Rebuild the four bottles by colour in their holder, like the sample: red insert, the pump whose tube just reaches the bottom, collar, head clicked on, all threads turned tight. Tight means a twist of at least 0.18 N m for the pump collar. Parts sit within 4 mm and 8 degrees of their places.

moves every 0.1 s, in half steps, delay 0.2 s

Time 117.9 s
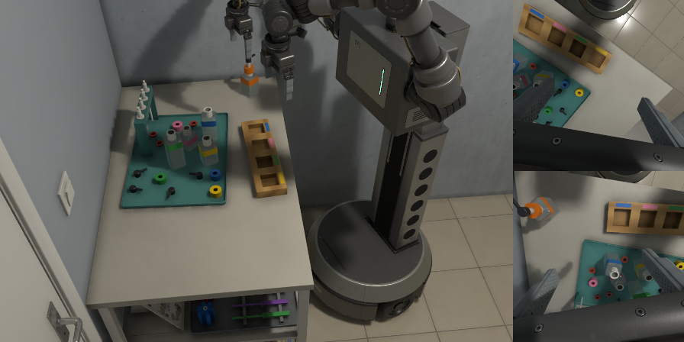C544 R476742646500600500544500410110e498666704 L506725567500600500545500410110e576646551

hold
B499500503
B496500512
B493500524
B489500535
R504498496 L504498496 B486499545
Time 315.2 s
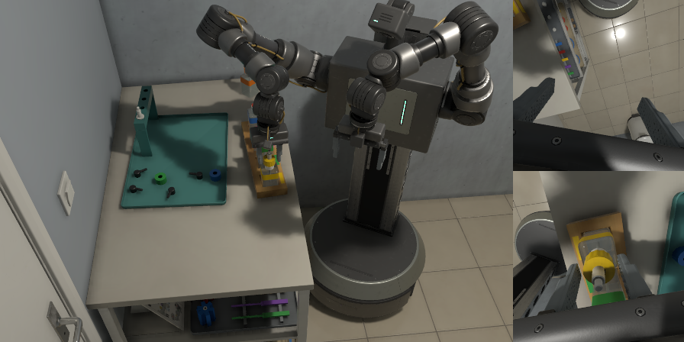C544 R499794563500600500408500461049e463700609 L559752519500600500591500459110e623672551

R502500500500390500500
R502500500500388502500e500502498
R500500500502388502500
R500500500502390500500
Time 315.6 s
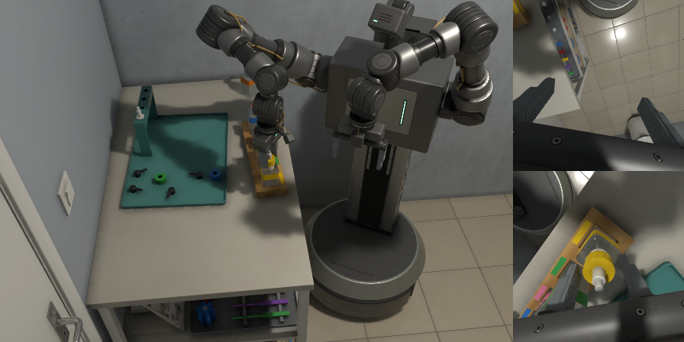C544 R499794563500600499459500409049e462700609 L559752519500600500591500459110e623672551

R500500500500390500500e496504500
R500500500500388500500
R500500500500414500500
R500500500500458500500
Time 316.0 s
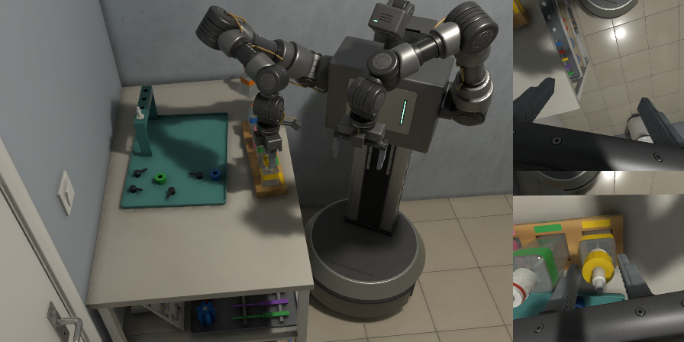C544 R499794563500600500540500408049e462701608 L559752519500600500591500459110e623672551

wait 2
R502498500500500500484
hold
R500500500
hold
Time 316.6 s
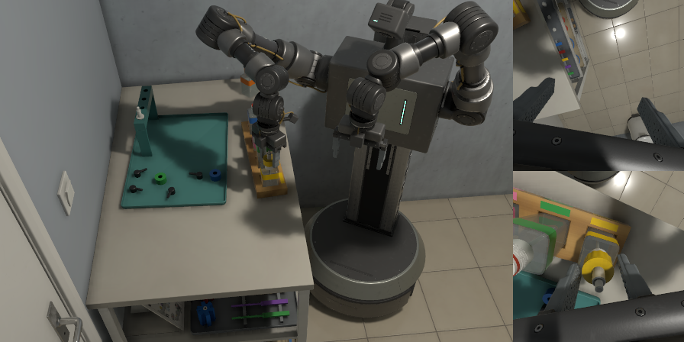C544 R499794563500600500565500424049e462701608 L559752519500600500591500459110e623672551

hold
hold
hold
hold
R500500500500508500500
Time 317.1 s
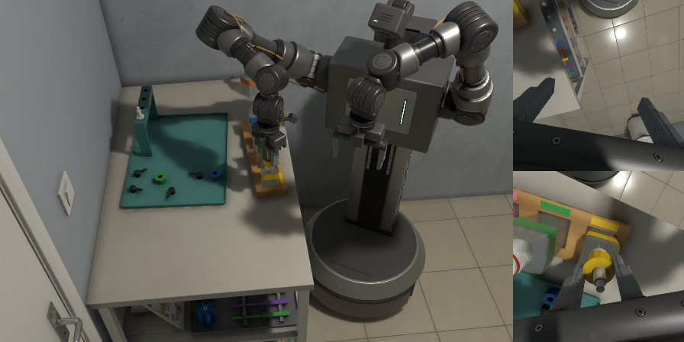C544 R499794563500600500565500424037e462701608 L559752519500600500591500459110e623672551

R500500500500546500500e498504498
R500502500500588500500
R502502500500608500500
R502502500500612500500e500502498
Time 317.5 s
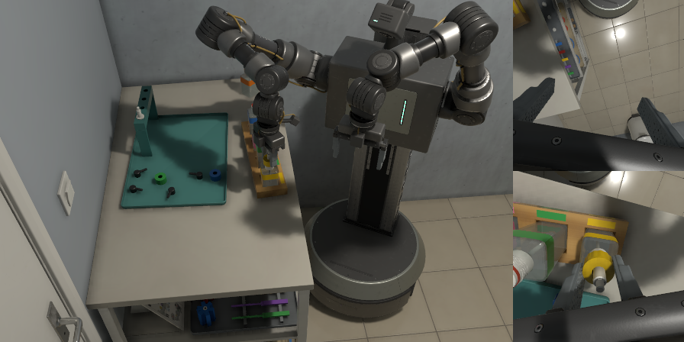C544 R499794563500600500545500411037e462701608 L559752519500600500591500459110e623672551

R502502500500610498500
R500502500500612498500
R500502500500612498500e498502500
R502502500500612500500
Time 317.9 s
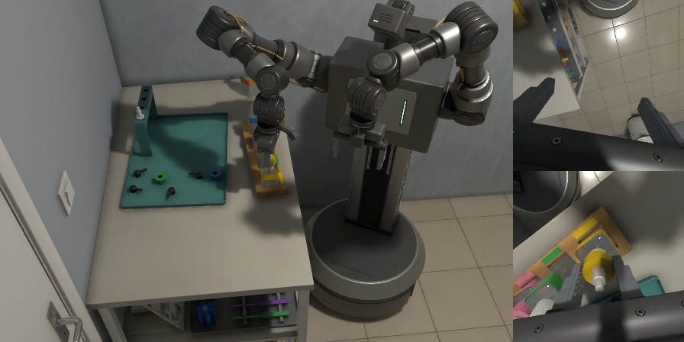C544 R498794563500600500454500411037e462700608 L559752519500600500591500459110e623673551

R502502500500610500500
R502502500500612498500e498502502
R500502500498612498500
R502502500498614498500e496504502
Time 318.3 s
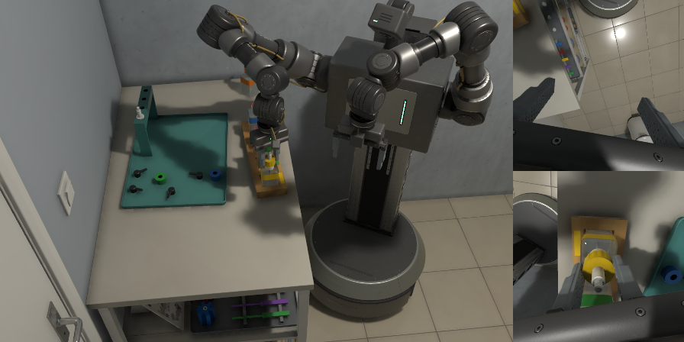C544 R498794563499600500403499475037e463700608 L559752519500600500591500459110e623673551

R502502500500612498500
R502502500500612498500
R502502500498612500500e498504502
R502502500498612500500
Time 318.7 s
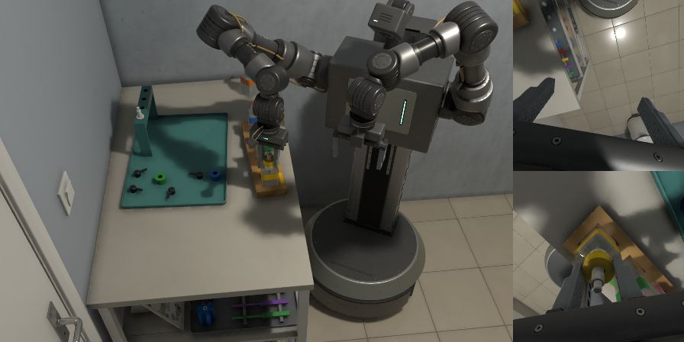C544 R498794563500600500417499556037e463700608 L559752519500600500591500459110e623672551

R500502500498612498500
R500502500498612498500e496502502
R502502500498612498500
R502502500500612500500
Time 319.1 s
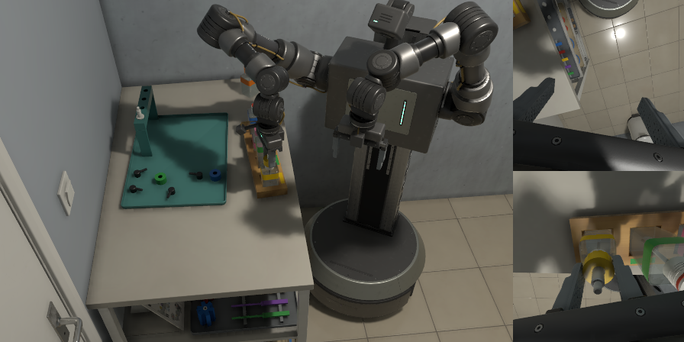C544 R498794563500600500477500597037e463700608 L559752519500600500591500459110e623673551

R500502500500610500500e498502500
R500502500498612500500
R500502500498612500500
R500502500498614500500e500502500
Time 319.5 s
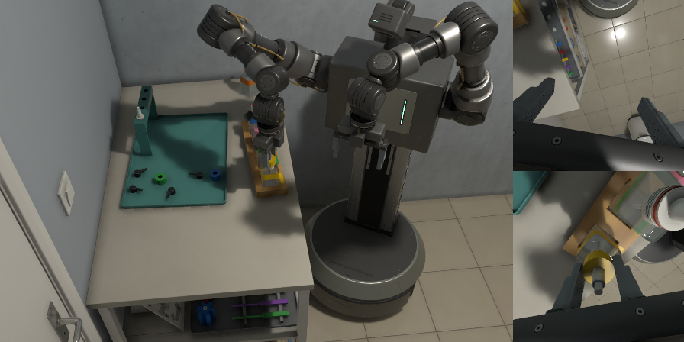C544 R499794563500600500557500582037e463700608 L559752519500600500591500459110e623672551

R502502498498612500500
R500502498500604500500
R500502500500566500500
hold
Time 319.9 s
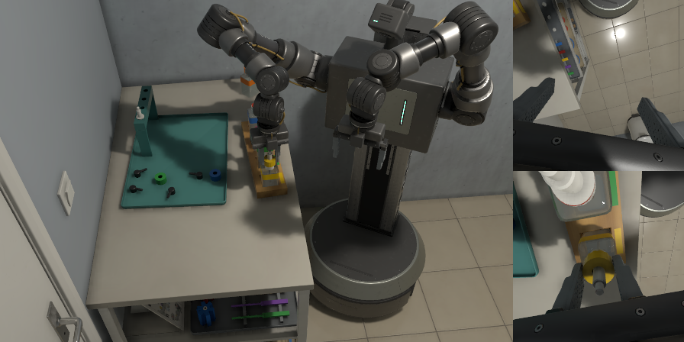C544 R499794563500600500600500504037e464699608 L559752519500600500591500459110e623673551

hold
R500502500
R500502500500500500512
hold
hold
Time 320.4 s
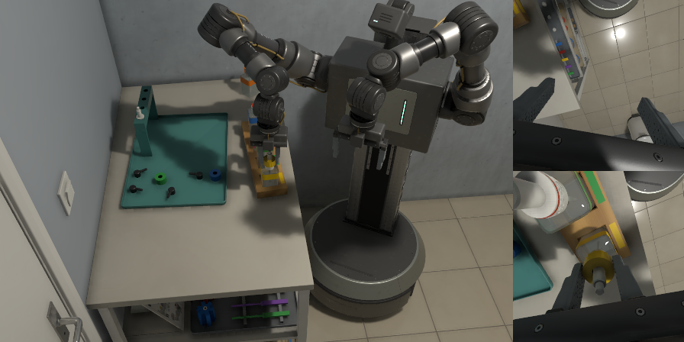C544 R499794563500600500600500493037e464699608 L559752519500600500591500459110e623673551

hold
R500500500500492500500
R500500500500452500500e494506499
R500498500500412500500
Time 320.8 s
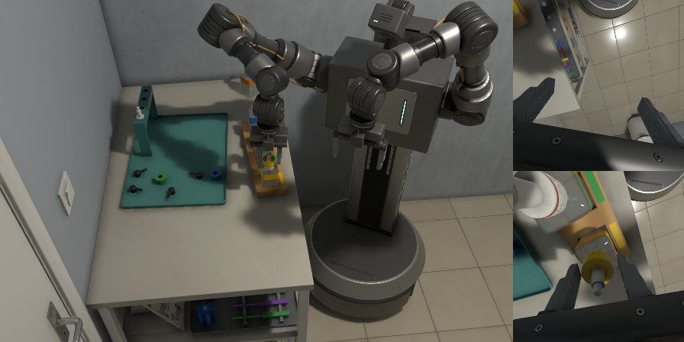C544 R499795563500600500600500493049e464699608 L559752519500600500591500459110e623673551

R500498500500394500500
R500498500500390500500e498502500
R502498500500386500500
R502498500500386500500
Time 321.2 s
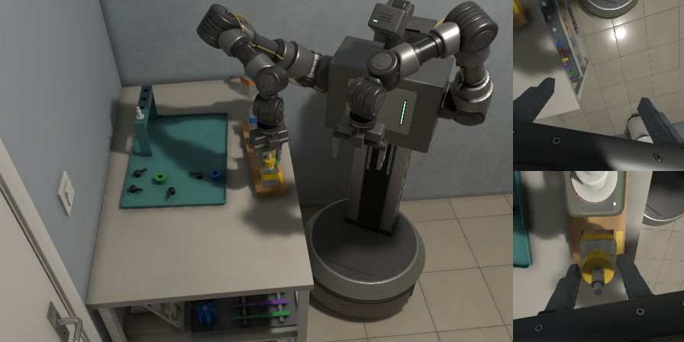C544 R499794563500600500584500555049e463700608 L559752519500600500591500459110e623672551

R500500500500388502500e500502498
R500500500500390502500
R500500500500388500500
R500500500500390500500e498504500
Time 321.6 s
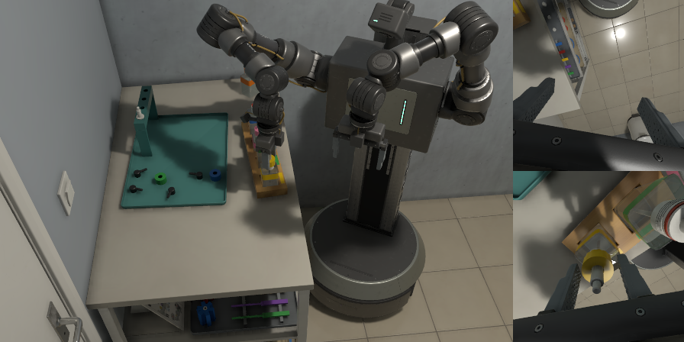C544 R499794563500600500514500599049e463700608 L559752519500600500591500459110e623672551

R500500500500388500500
R500500500500388502500
R500498500500388502500e500502498
R502498500500386500500
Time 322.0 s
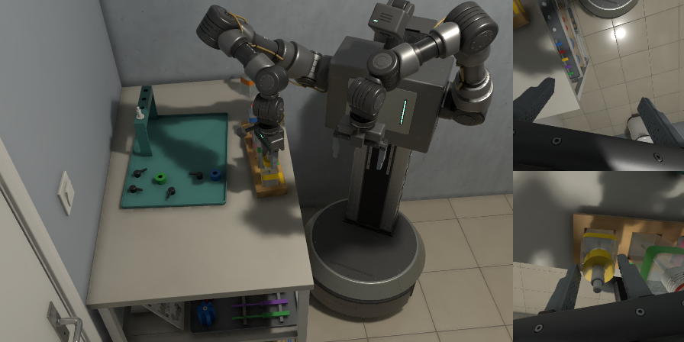C544 R499794563500600500444500583049e462700608 L559752519500600500591500459110e623672551

R500500500502388500500
R498500500500390500500e498504500
R500500500500390500500
R500500500500388500500
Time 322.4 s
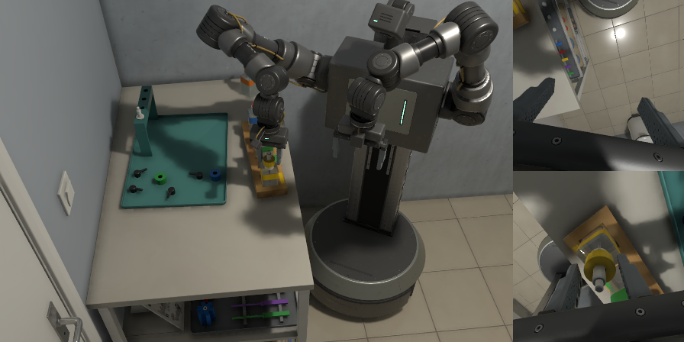C544 R499794563500600500400500503049e462700608 L559752519500600500591500459110e623673551

R500500500500388500500e498502498
R500500500500390500500
R500500500500388500500e498504500
R502500500500388502500
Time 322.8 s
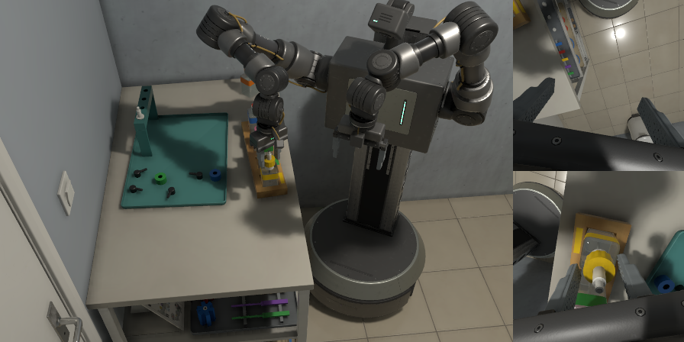C544 R499794563500600500424500435049e462701608 L559752519500600500591500459110e623672551

R502500500500388500500e498504498
R502498500500388500500
R500500500500390500500
R500500500500396500500e500502498
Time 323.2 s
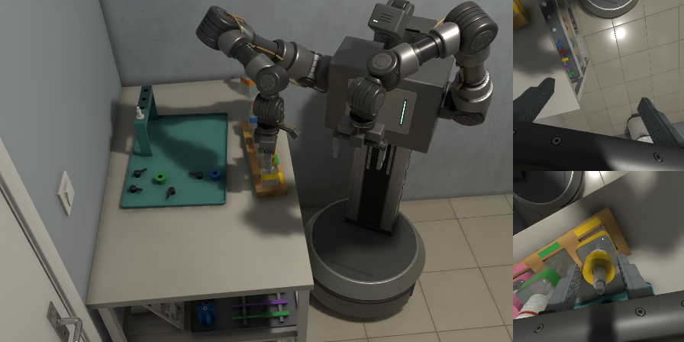C544 R499794563500600500508500400049e462701608 L559752519500600500591500459110e623672551

R500500500500434500500
hold
hold
R500500500500500500500
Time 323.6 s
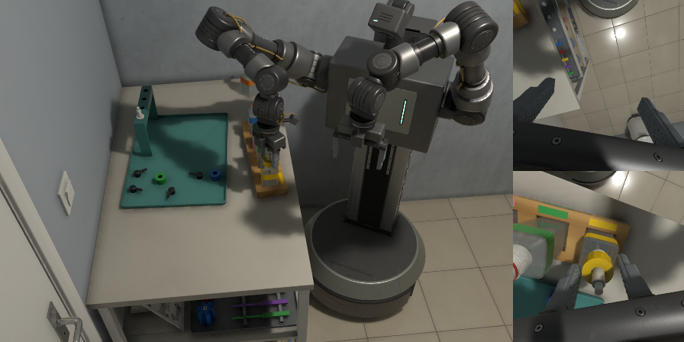C544 R499794563500600500562499422049e462701608 L559752519500600500591500459110e623672551

hold
hold
R500500500500500500484
hold
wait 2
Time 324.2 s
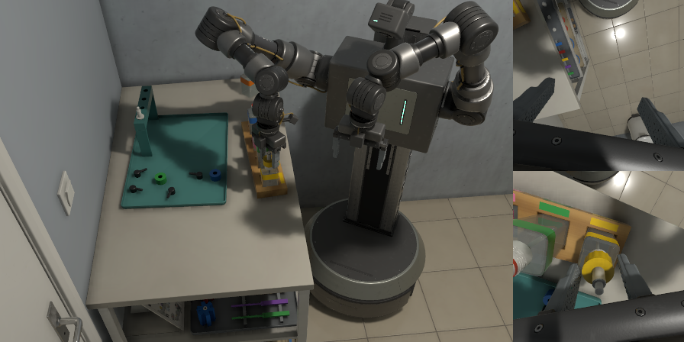C544 R499794563500600500564500423038e462701608 L559752519500600500591500459110e623672551

R502498500500508500500
R502500500500546500500
R500502500500586500500e502502496
R500502500500604500500
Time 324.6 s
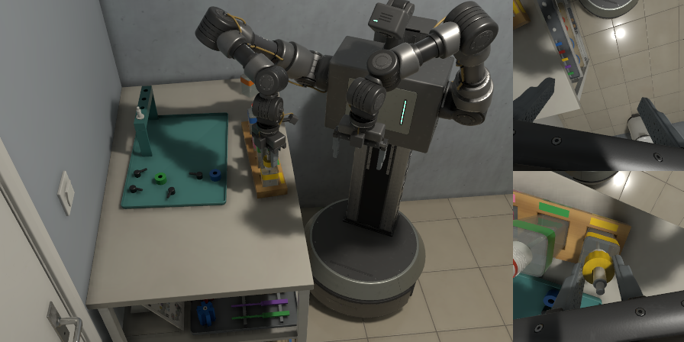C544 R499794563500600500558500419037e462701608 L559752519500600500591500459110e623672551

R500502500500608500500e500502498
R500502500500610500500
R500502500500610498500
R500502500500608498500e500502498
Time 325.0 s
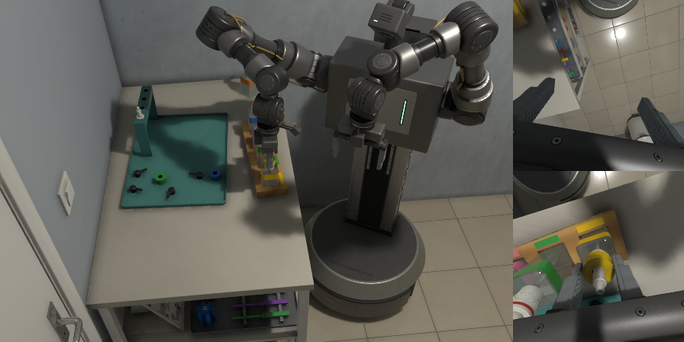C544 R499794563500600499484499401037e462701608 L559752519500600500591500459110e623673551

R500502500500610500500
R500502500500608500500e498502498
R500502500500608498500
R500502500500608498500
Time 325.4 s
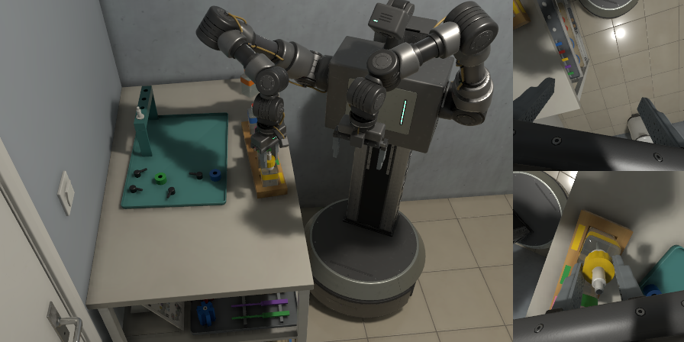C544 R498795563499600500417499445037e462701608 L559752519500600500591500459110e623672551

R502502500500608500500e498502498
R502502502500610500500
R500502502500610498500
R500502500498610498500
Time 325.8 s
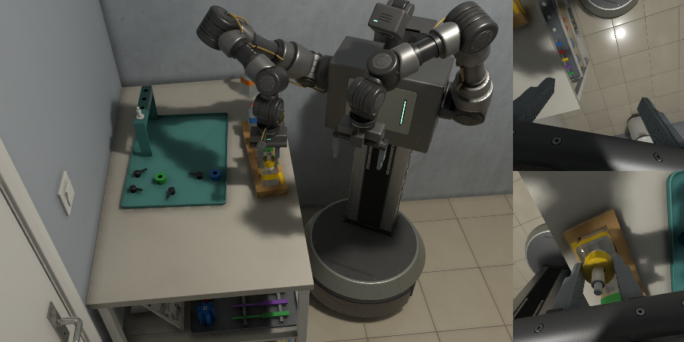C544 R498795563499600500403499523037e463701607 L559752519500600500591500459110e623673551

R502502500498610500500e498502500
R502502500500610500500
R502502500500612498500
R502502500498610498500e496504504
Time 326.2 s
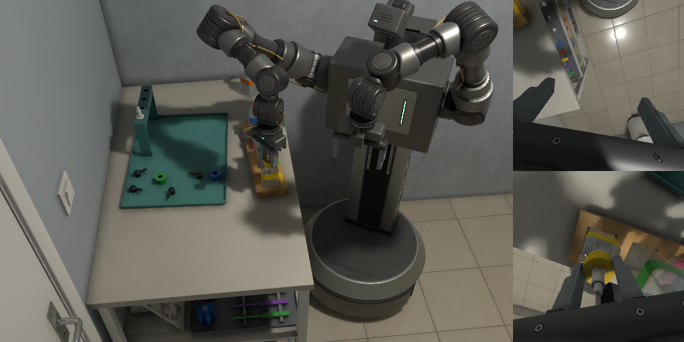C544 R498795563499600500450500587037e463700607 L559752519500600500591500459110e623673551

R502502500498608500500
R500502500498602500500
R500504500500594500500e498502498
R500504500500590500500
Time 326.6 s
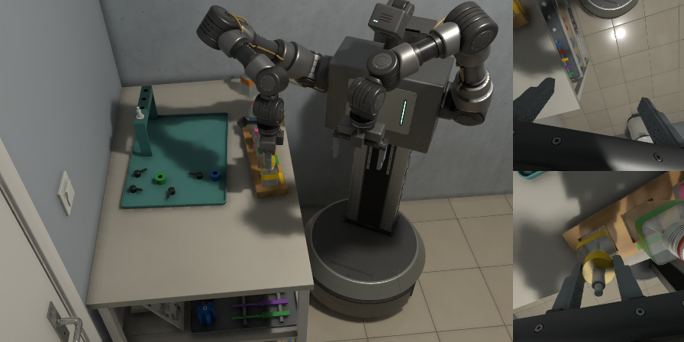C544 R498795563500600500520500598037e463700608 L559752519500600500591500459110e623673551

R500504500500590500500
R500504500500590500500e496504500
R502504500500590500500
R502504500498592500500
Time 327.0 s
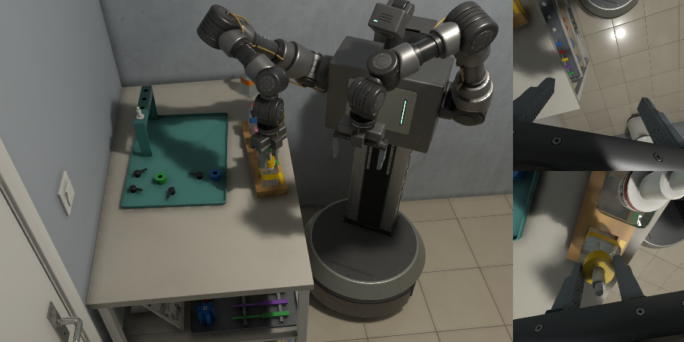C544 R498795563500600500578500563038e463700608 L559752519500600500591500459110e623673551

R502504502498586498500
R500502502500554498505
hold
hold
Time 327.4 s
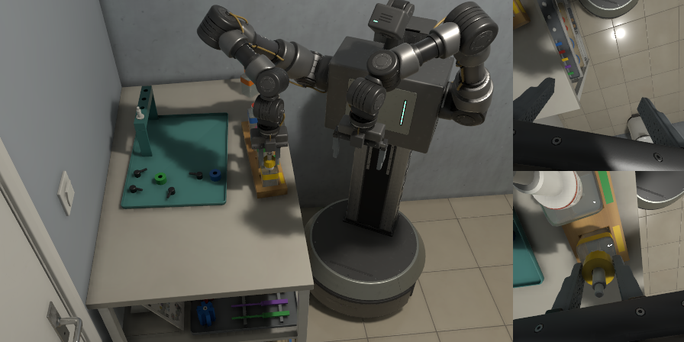C544 R499796563500600499600500498038e463700608 L559752519500600500591500459110e623673551

R502500500500502500500
hold
hold
R500502500500514500500
R502502500500528500500
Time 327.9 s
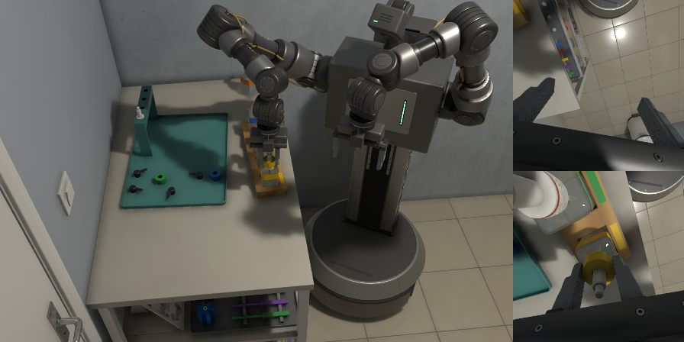C544 R499796563500600500600500495037e463700608 L559752519500600500591500459110e623673551

R502502500500532500500e508490499
R502502500500528500500e536456504
R500502502500518498500e536458506
hold
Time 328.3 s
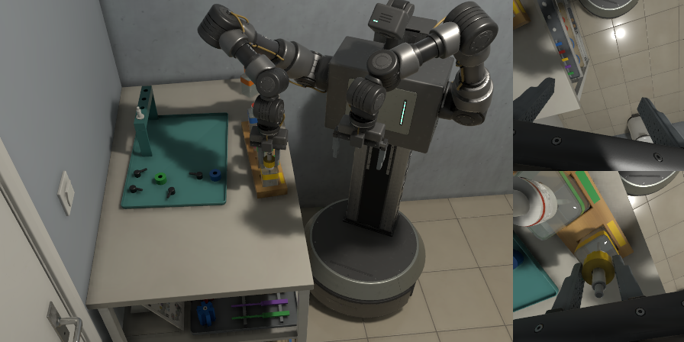C544 R499796563500600500597500478038e467695608 L558752519500600500591500459110e623672551

hold
hold
R500500502500502500512
hold
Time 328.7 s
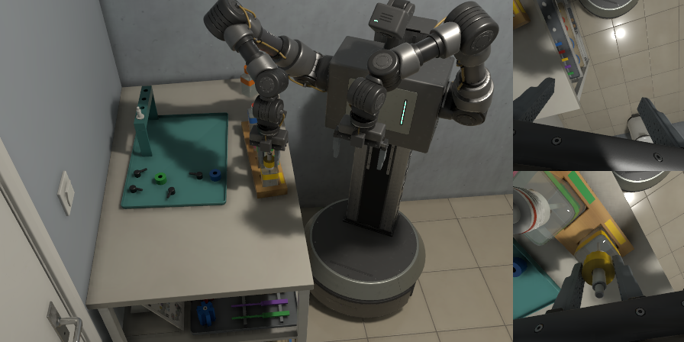C544 R498796563500600500596500473037e469693608 L559752519500600500591500459110e623672551

hold
R502500500
R502490500
R500462500e494498520
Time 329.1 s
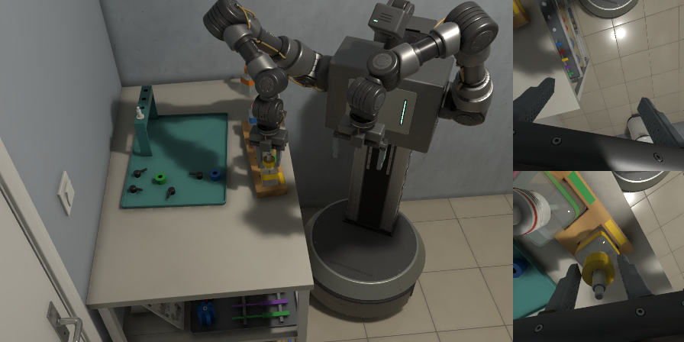C544 R498796563500600500596500472049e469693608 L559752519500600500591500459110e623672551

R496432500e484504535
R480410502500504500500e479508546
R455412508502506500500e483504551
R423446510502510500500e485502553
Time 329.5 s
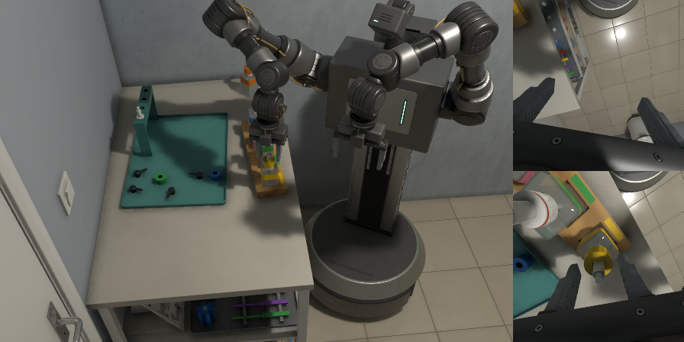C544 R498788563500600500596500472049e467693613 L559752519500600500591500459110e623672551

R394486512500516500500e479512548
R380518514500518502500e468528539
R374534518502518502500e473526531
R374538518502518502500e480522524
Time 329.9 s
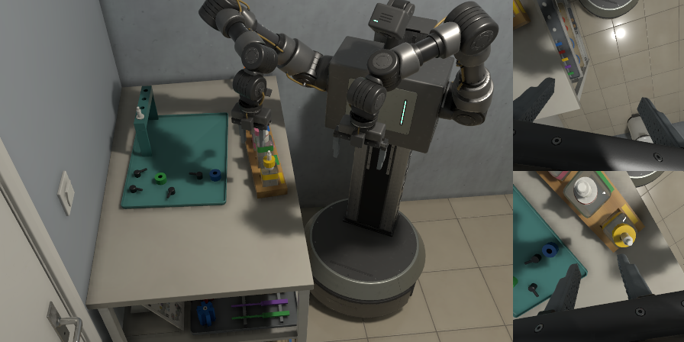C544 R480776565501600500593499463049e461697626 L559752519500600500591500459110e623672551

R374536516500518502500
R376536516500518502500e483524508
R374538516500518502500e488518497
R372540517500518502500e485522488
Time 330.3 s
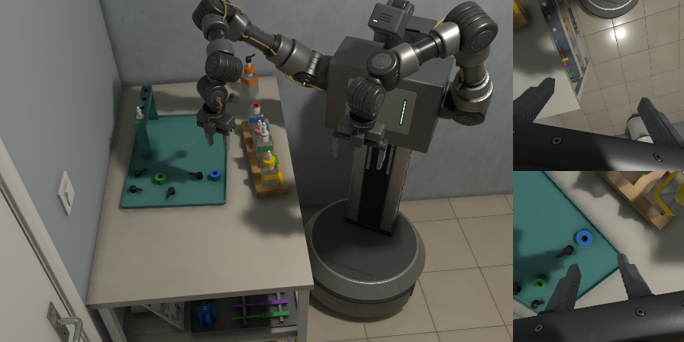C544 R456783568501600500588499452049e457701629 L559752519500600500591500459110e623672551

R374538518500518502500
R374538518500518502500
R374538516500518504500
R372540515502518504500
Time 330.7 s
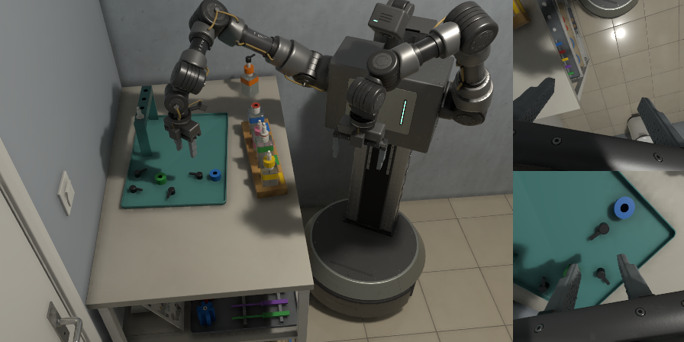C544 R426792572501600500579499439049e453708625 L559752519500600500591500459110e623672551

R374538516502516502500
R378538516500516502500
R394538514500514504500
R429544511502510504500
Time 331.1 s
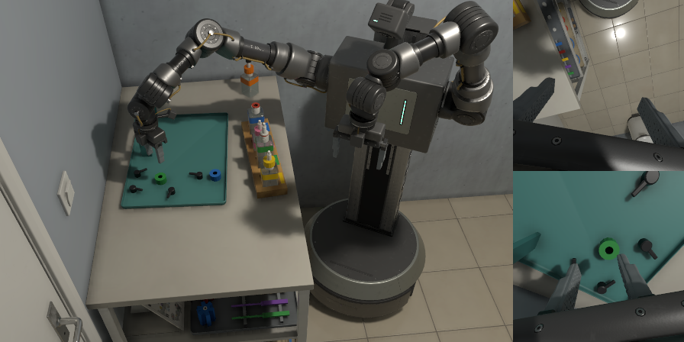C544 R399800575501600500571499429049e449720610 L559752519500600500591500459110e623672551

R463542506
R486524503500502502500
hold
hold
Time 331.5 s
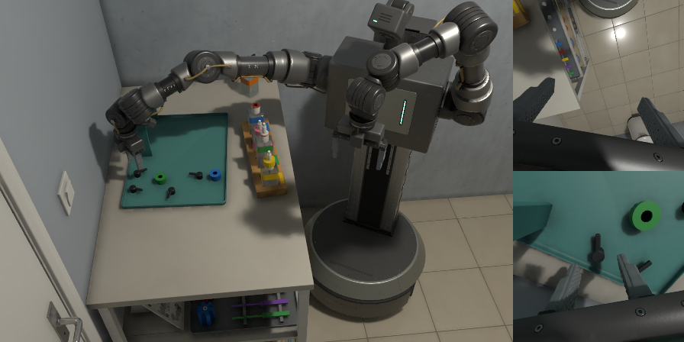C544 R386808577501600500566500425049e448731603 L558752519500600500591500459110e623672551

hold
R500524498500502500481
R500546498
R500550498
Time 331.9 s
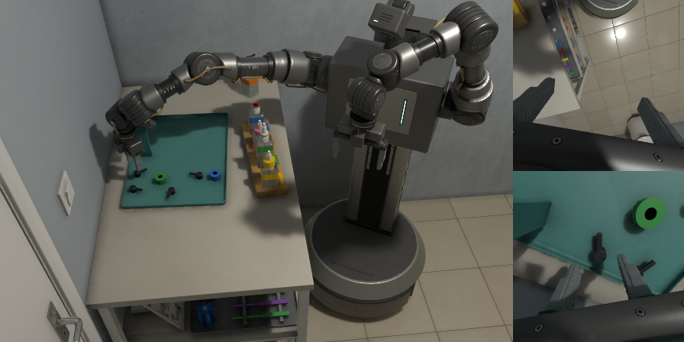C544 R385809577500600500566500425049e447733603 L559752519500600500591500459110e623672551

R500542500e495510506
R500524500e497502506
Re500498504
hold
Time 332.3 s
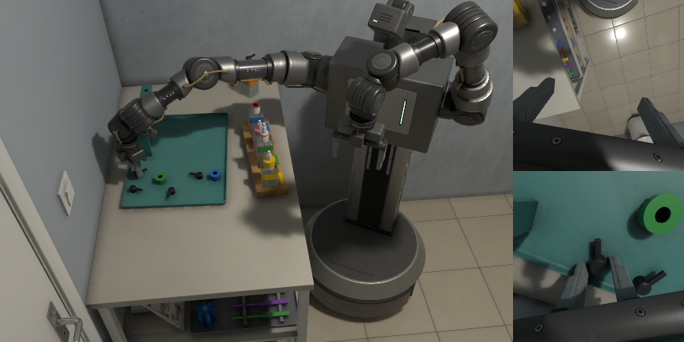C544 R385820576500600500565500424030e446736604 L558752519500600500591500459110e623672551

hold
R500500500500502500470
hold
hold
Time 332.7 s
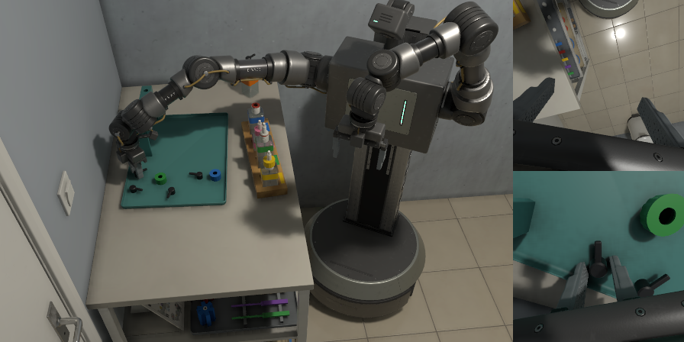C544 R385820576500600500565500424030e446736604 L559752519500600500591500459110e623673551

hold
hold
hold
R502494500500498500500
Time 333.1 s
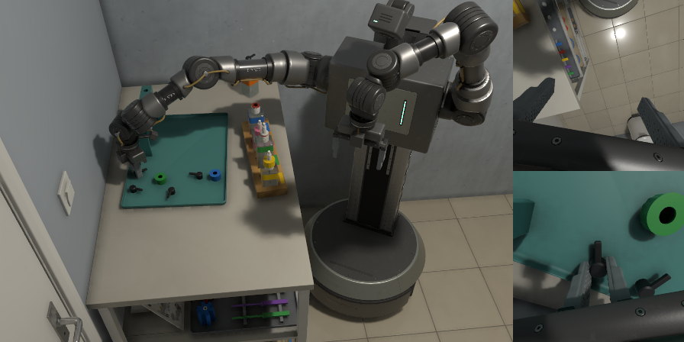C544 R385820576500600500564500424021e446736604 L559752519500600500591500459110e623673551

R504472498500494500500
R508452499500488500500
R522454498500468500500
R539468496500446500500
R551476495500426500500
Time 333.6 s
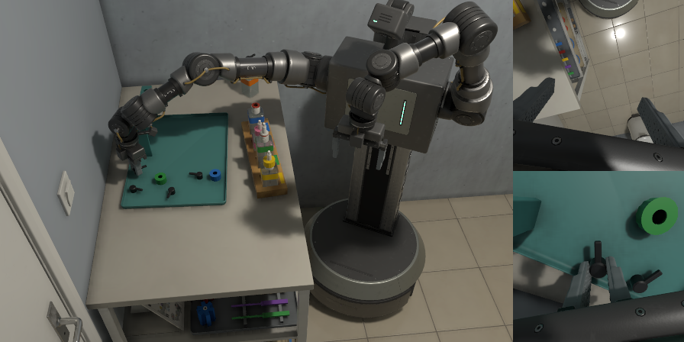C544 R387813576500600500570500429020e448729606 L558752519500600500591500459110e623673551

R559478494500412500500
R561478494500408500500
R563476492502406500500
R563478492502406500500
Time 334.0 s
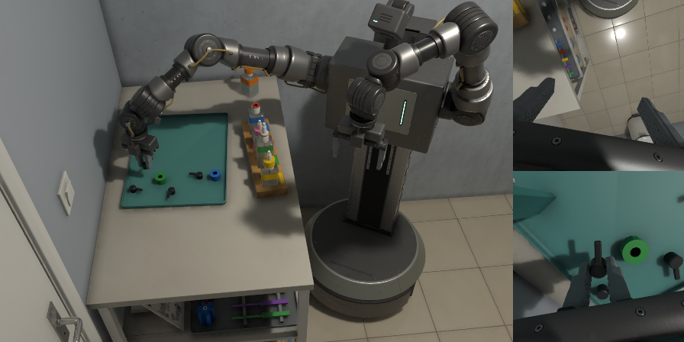C544 R398808575500600500598500480021e451715613 L558752519500600500591500459110e623673551

R563478492500404498500e522454516
R563478492500406498500e514468525
R563478492500406500500e507478531
R561480494500408500500e505484529
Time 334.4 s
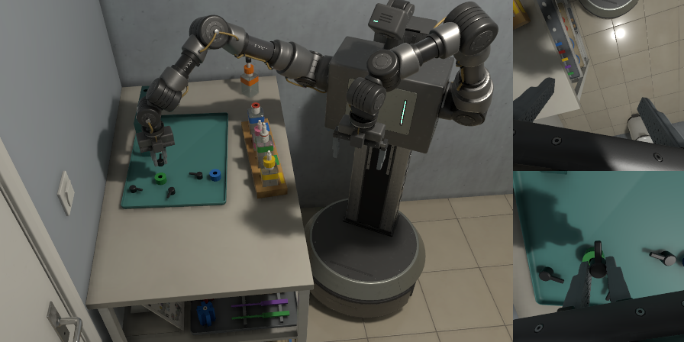C544 R410804573500600500591500541021e455707615 L559752519500600500591500459110e623673551

R561478492500406500500e506484523
R561478492502406500500e508484519
R563478492502406498500e506488519
R563480492500406498500e504492520
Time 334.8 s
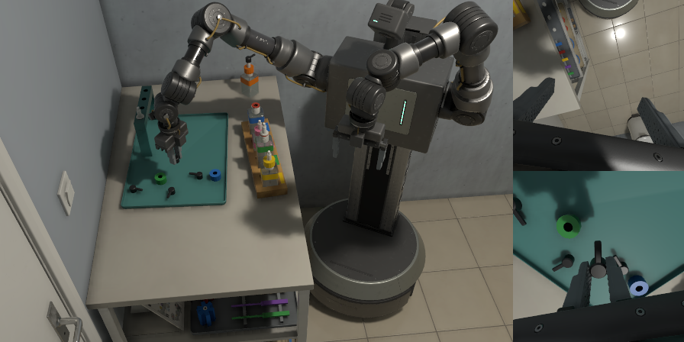C544 R425799572499600500533501594021e457702623 L559752519500600500591500459110e623673551

R561480492500408498500e506488517
R561478492500406500500e505490515
R561478492500406500500e509486509
R563478492500406500500e507490509
